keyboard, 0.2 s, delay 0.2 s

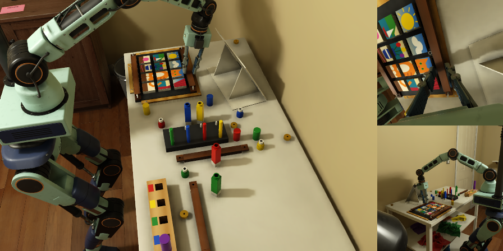R -31 883 1150, -22 97 -3, 96 22 16, 29. Base. Camera 1730, -3 73 68, 100 4 0

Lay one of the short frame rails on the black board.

> d3 r18 s48 e10 l1 z4
